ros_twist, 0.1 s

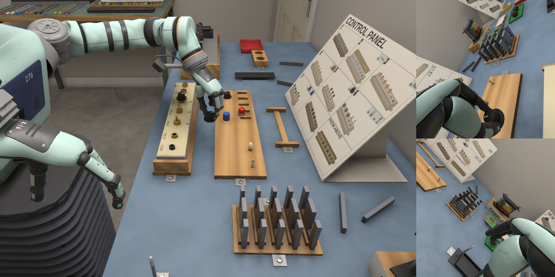R 397 -331 196, -1 0 -100, 100 0 -1, 81, tips 13 -10 103, 18 89 104, 3 90 105. L 555 43 84, 1 0 -100, -78 63 -1, 6, tips 12 -26 104, 13 -53 105, 5 -36 58. Base. Camera 563 -573 457, -2 81 -59, 100 1 -1

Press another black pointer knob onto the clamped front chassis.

right_twist: {linear: {x: 0.000, y: 0.000, z: 0.000}, angular: {x: 0.00, y: 0.00, z: 0.00}}
right_gripper: {position: 0.081}
right_thumb: {thumb_x: 0.000, thumb_y: 0.000, thumb_z: 0.000}
right_index: {index_x: 0.000, index_y: 0.000, index_z: 0.000}
right_middle: {middle_x: 0.000, middle_y: 0.000, middle_z: 0.000}
left_twist: {linear: {x: -0.207, y: 0.202, z: 0.004}, angular: {x: 0.06, y: -0.03, z: -0.94}}
left_gripper: {position: 0.000}
left_thumb: {thumb_x: 0.000, thumb_y: 0.000, thumb_z: 0.000}
left_index: {index_x: 0.000, index_y: 0.000, index_z: 0.000}
left_middle: {middle_x: 0.000, middle_y: -0.001, middle_z: -0.017}
cmd_vel: {linear: {x: 0.000, y: 0.000}, angular: {z: 0.00}}
